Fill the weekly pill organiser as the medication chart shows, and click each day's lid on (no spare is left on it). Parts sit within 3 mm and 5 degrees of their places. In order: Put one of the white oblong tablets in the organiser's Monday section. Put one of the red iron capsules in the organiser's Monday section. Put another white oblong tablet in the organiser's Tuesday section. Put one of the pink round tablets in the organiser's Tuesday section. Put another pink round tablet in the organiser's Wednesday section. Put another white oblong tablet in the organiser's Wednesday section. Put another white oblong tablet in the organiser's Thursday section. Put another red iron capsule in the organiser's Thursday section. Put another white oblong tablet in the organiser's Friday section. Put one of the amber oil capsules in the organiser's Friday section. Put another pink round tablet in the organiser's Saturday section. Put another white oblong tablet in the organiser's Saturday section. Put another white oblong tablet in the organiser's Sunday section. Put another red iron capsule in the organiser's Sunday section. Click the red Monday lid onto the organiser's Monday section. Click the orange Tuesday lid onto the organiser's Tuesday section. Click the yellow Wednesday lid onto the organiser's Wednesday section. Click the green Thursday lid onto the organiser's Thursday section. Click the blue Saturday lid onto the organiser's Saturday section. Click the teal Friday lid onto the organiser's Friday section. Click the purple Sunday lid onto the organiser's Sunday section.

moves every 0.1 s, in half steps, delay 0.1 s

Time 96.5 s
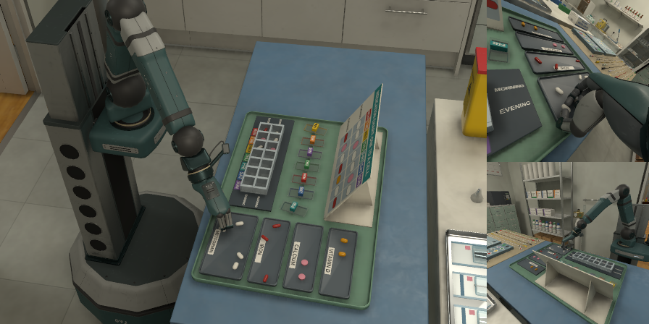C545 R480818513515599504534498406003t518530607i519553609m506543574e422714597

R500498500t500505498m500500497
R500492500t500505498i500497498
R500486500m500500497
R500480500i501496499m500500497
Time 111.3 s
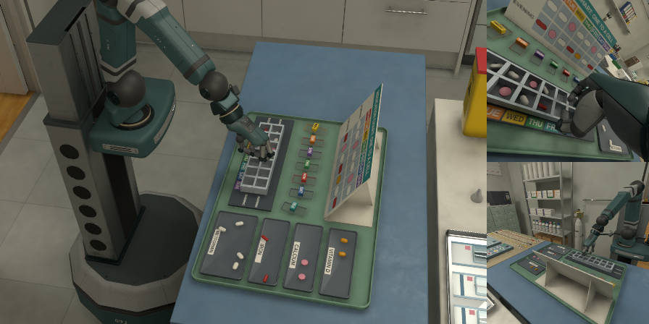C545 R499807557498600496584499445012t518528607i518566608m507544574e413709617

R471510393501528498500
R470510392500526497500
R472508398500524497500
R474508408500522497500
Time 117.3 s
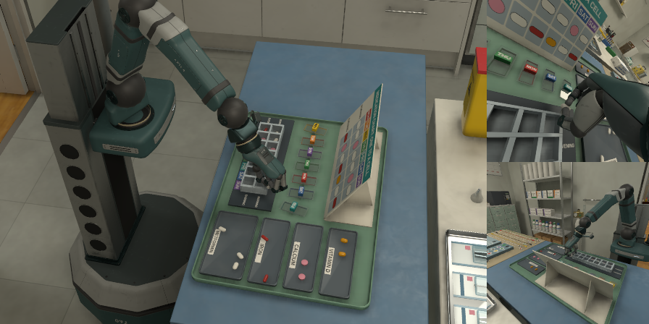C545 R510809535496600499578502437001t518533607i519554608m507545564e429714602

R518494580500484500500
R492492567498488499500
R469494550497492497500
R464500535496496499500
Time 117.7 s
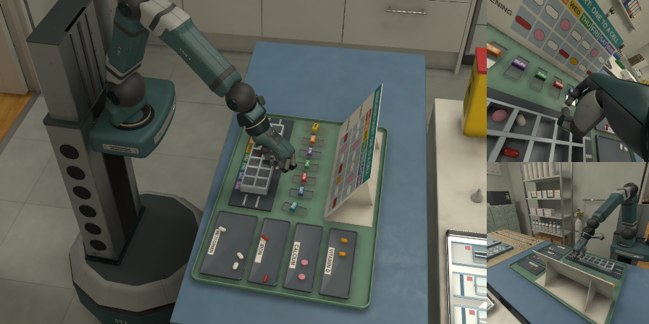C545 R514808551496600498585502447001t518533607i519554608m507545564e427712608

R468508525497496500500
R478514516
R488518508500500500500
R496514502
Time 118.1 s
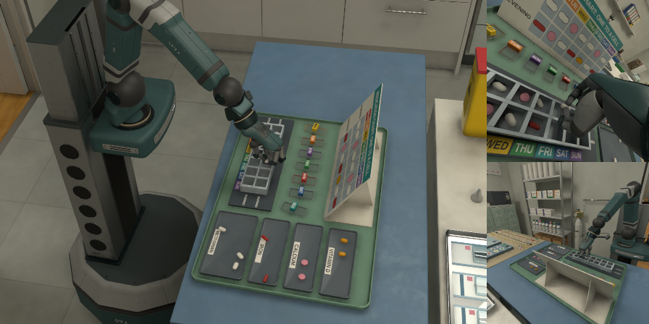C545 R508809556497600496586500449001t518533607i519554608m507545564e421710613

R499508502
R500502500
hold
hold
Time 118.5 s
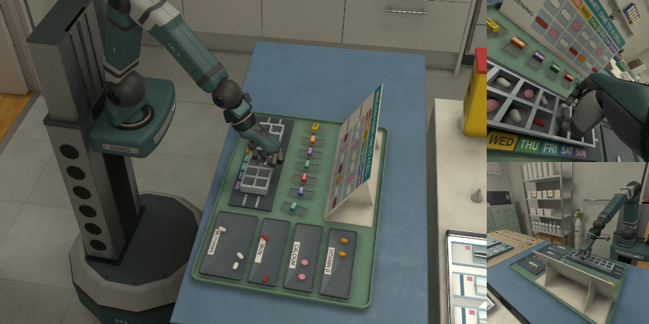C545 R507811557497600496586500449001t518533607i519554608m507545564e421710612

Rt500501499i500498499
Rt500499500i500499500
Rt500498500i500502500
Rt500495500i499505500
Rt499490500i498514500m500500502
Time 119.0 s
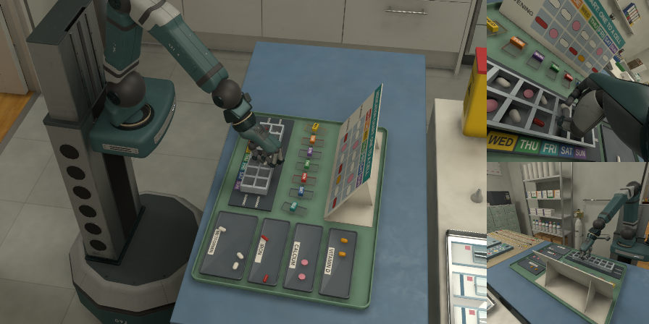C545 R507811557497600496586500449002t518532607i519554608m507545564e421710612

Rt499494500i498512500m500499505
Rt500499500i499508500m499500506
Rm499500506
Rm500500505
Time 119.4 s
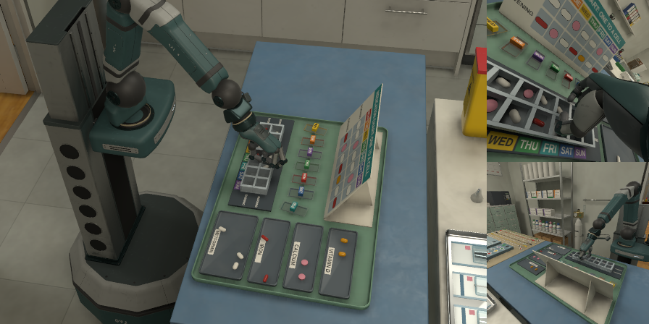C545 R507811557497600496586500449015t517525607i517567608m507544568e421710612

Rm500499504
R503492497m500500502
R505478491501502498500m500500501
R513474476501506498500m500500501
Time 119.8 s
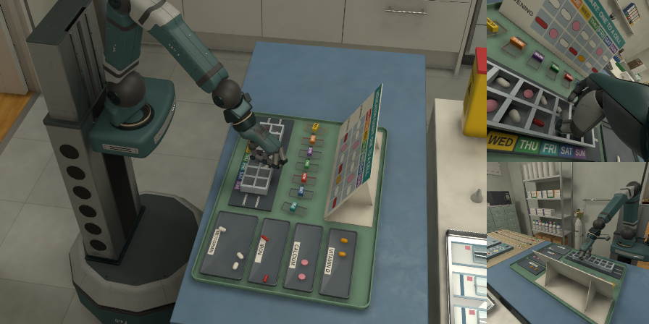C545 R507811556497600496586500449013t518527607i517567608m506544573e421710612

R524482454503512497500
R535496435505516494500
R543502420505520494500
R548506412507522492500
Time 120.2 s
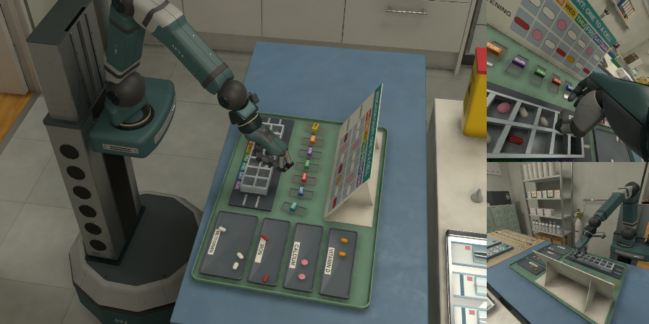C545 R512807548499600498582499442013t518527607i517567608m506543574e425712608

R551508404505522491500
R553508400505522491500
R551508399506522490500
R551508399506522490500
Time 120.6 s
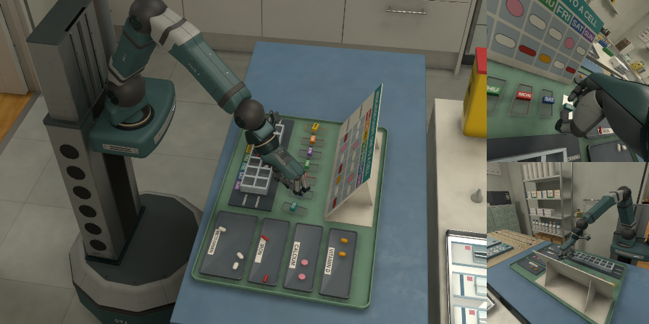C545 R523808529505600503571499430013t518527607i517567608m506543574e437719596

R553508400506522490500
R550508403505520491500
R548508409504518490500
R542506418504516490500
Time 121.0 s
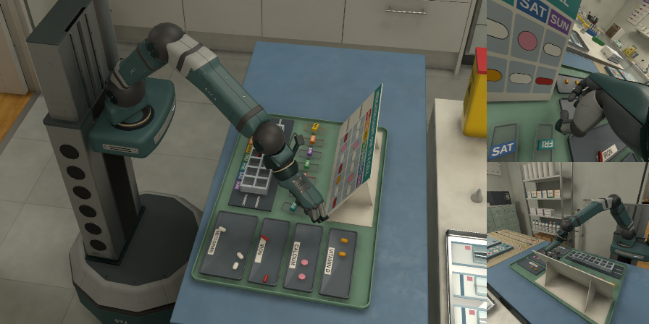C545 R535810508511599507560499420013t518527607i517567608m506543574e448731583

R539504428502514491500
R534504437502512494500
R527504444502510494500
R522504456502508494500
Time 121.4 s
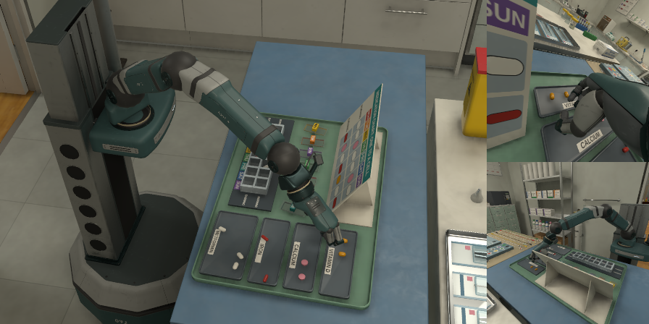C545 R543811493517598509551499414013t518527607i517567608m506543574e455745573

R517502465501506496500
R513502476500504497500
hold
hold
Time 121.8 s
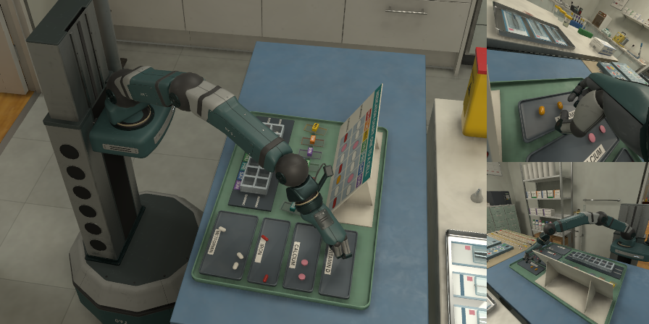C545 R548812485520597509547499412013t518527607i517567608m506543574e459756568

R500498500
hold
hold
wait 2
R507508498
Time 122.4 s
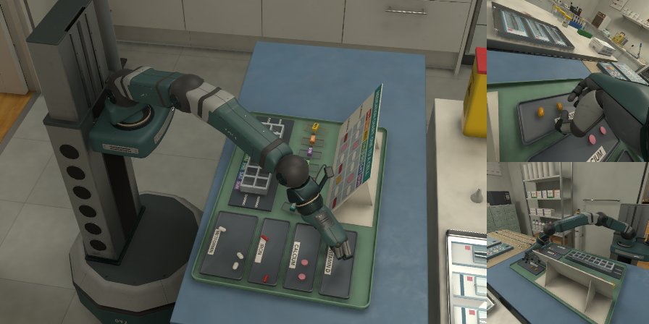C545 R548812485521597509546498411013t518527607i517567608m506543574e459756568

R514518496
R515526498
R511524499500500500500
R507520501
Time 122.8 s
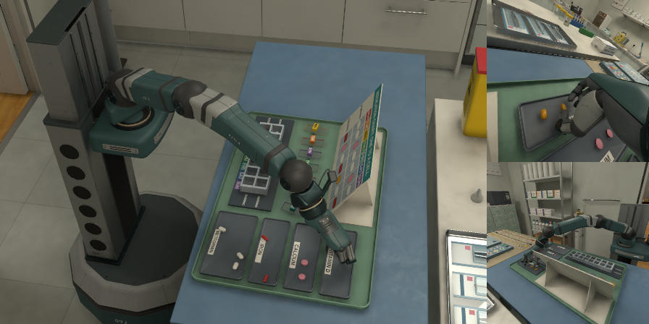C545 R550816484521597509547499412013t518527607i517567608m506543574e461760567

R506514500
R503508500
hold
R500502500500500500500
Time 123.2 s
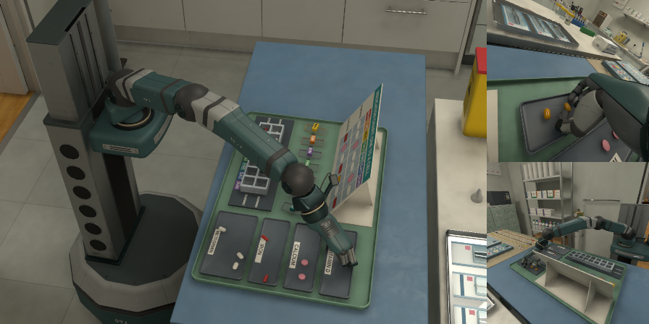C545 R551818484521597509547498412013t518527607i517567608m506543574e461762566

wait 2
Rt499499500
Rt500505500i501495500
hold
Rt500504500i500495500
Rt500503500i500495500
Ri500495500
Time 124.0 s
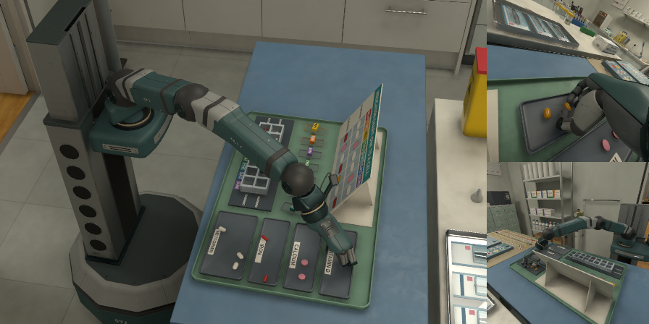C545 R551818484521597509547498412007t518531607i518563608m506543574e461762566

Rt500498500i501495500
Rt500496500i501495500
Rt500499499i500499499
Rt500503499i500498498m500500499
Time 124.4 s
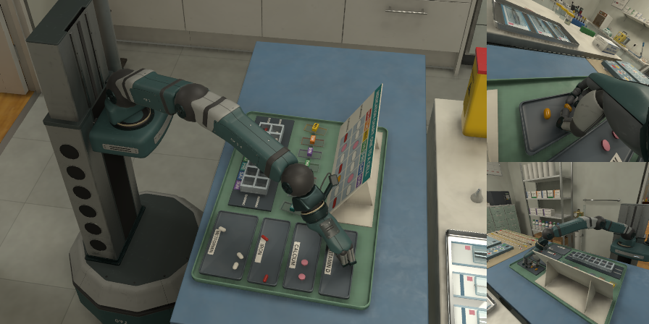C545 R551818484521597509547498412005t518530606i519557608m506543574e461762566

Rt500505499i500498498m500500497
R500498500
Ri500497499m500500497
R500494500t500502499m500500497
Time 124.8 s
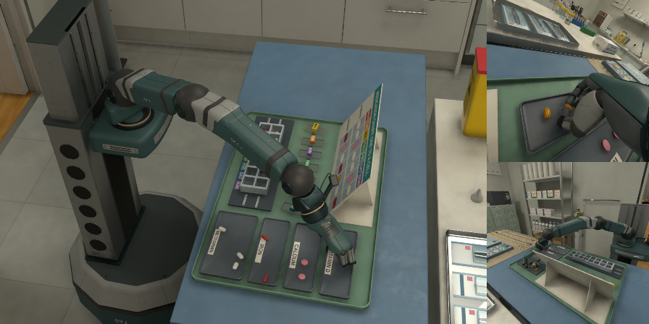C545 R551818484521597509547498412002t518533606i519556607m506544572e461762566

R500490500t500502499m500500497
R500484500t500502499i501496499m500500497
R500480500m500500497
R500476500
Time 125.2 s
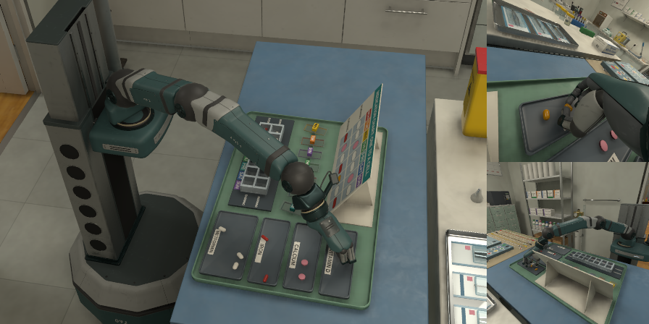C545 R551816484521597509547498412001t518534606i519556607m506544569e461762566

R500472500m500500497
R500478500
R499488502
hold
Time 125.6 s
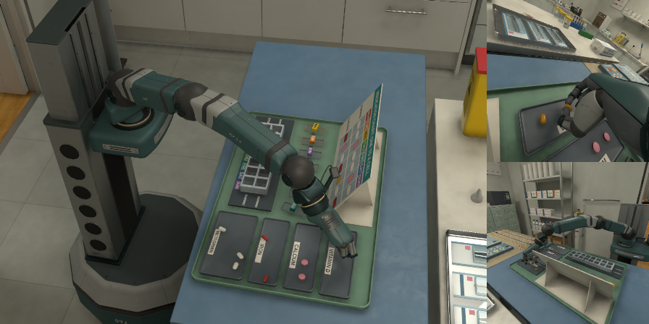C545 R551811484521597509547498412000t518534606i519556608m506544565e461762566

R500500500
hold
R496500507500498500500
R487498524500496503500
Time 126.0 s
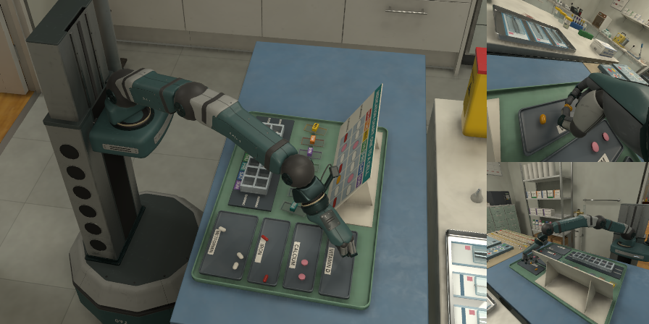C545 R551811484521597509547498412000t518534606i519556608m506544565e461761566

R480496541502494504500
R474496554500492506500
R468496565500492506500
R461496575502490507500
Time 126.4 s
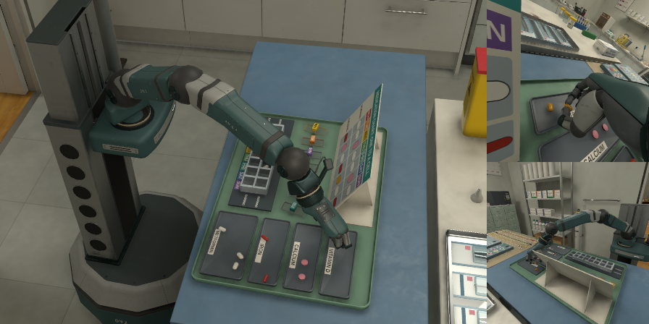C545 R546811493517598510551500414000t518534606i519556608m506544565e456745574

R458496585502488510500
R457498592502486510500
R456496594502486510500
R454496595504484511500
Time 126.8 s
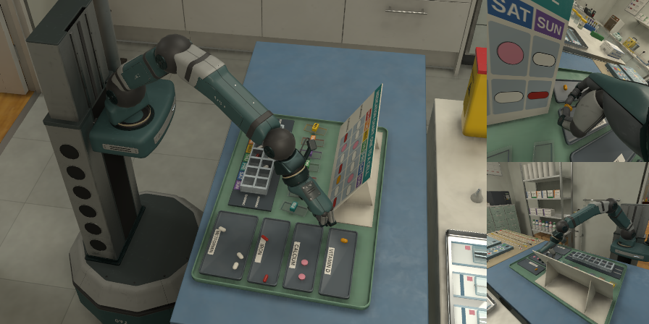C545 R538810509512599511557503418000t518534606i519556608m506544565e450733582

R454496595502484513500
R454496595502484510500
R453496597502486510500
R451496593502486507500
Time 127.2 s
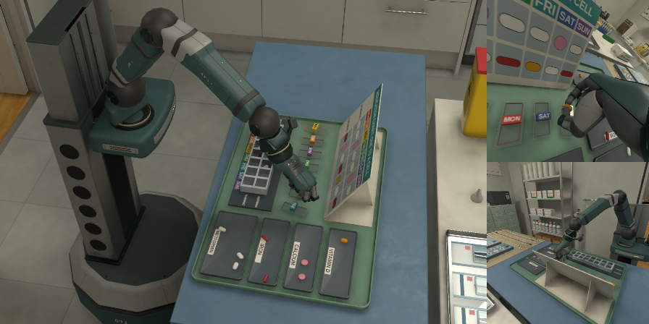C545 R528809529504599513566507425000t518534606i519556608m506544565e441722593

R449496586502490504500
R447496579502494501500
R445496569503500497500
R443496556501506493500
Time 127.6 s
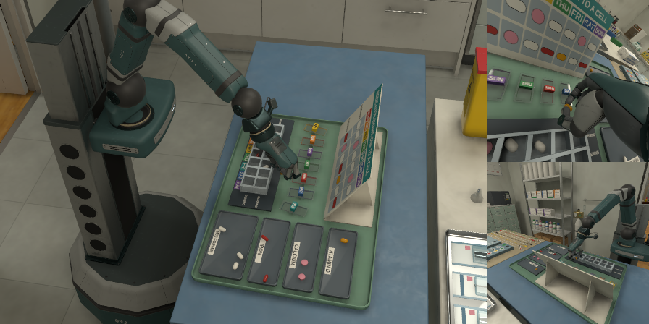C545 R517808547500599513571509430000t518534606i519556608m506544565e430714605

R445496542501510490500
R448496532501514487500
R455502524501514487500
R464510517501512490500
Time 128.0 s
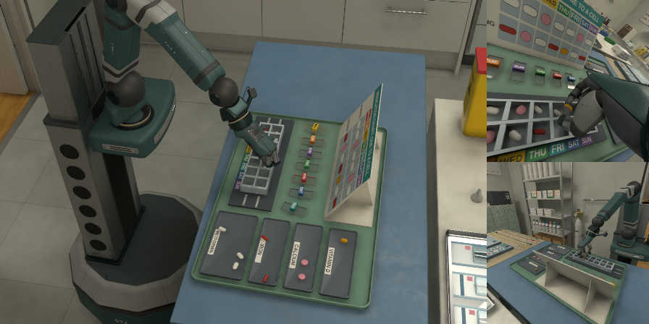C545 R505808557509599513566504425000t518534606i519556608m506544565e418710614

R477516512501508493500
R488518505
R496514502
R500508500500500500500
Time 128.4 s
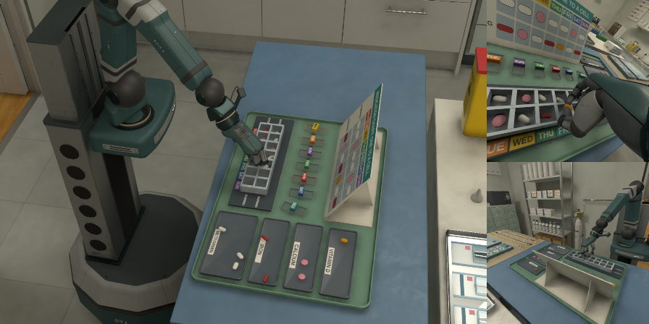C545 R500810560516598512562500421000t518534606i519556608m506544565e413709617

R500502500
hold
hold
Rt500501500i500498499
Rt501500500i500499500
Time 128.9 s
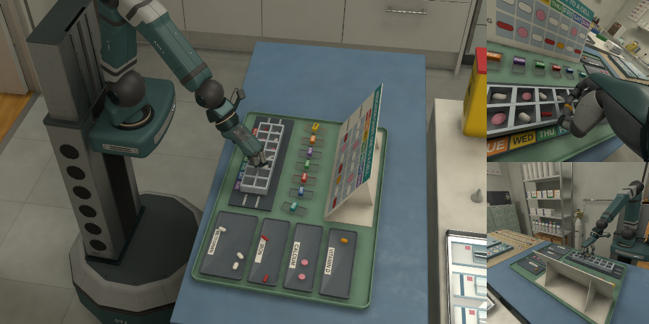C545 R500811560516598512562500421000t518534606i519556608m506544565e414709617

Rt500498500i500502500
Rt500495501i500504500
Rt499491500i499511499m500500502
Rt499491501i498511500m500500506
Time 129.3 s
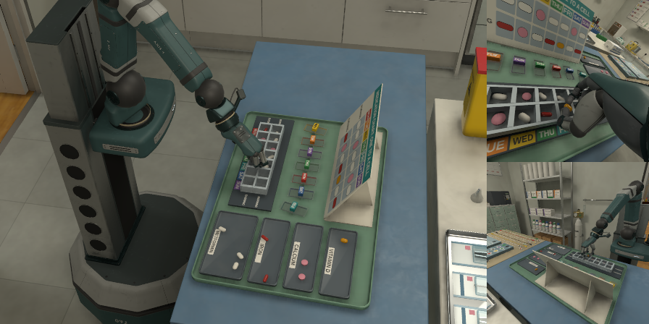C545 R500811560516598512562500421004t518532606i519558608m506544565e414709617

Rt499497500i498507500m500500506
Ri499502500m500500506
Rt500502499m500500504
R500498500
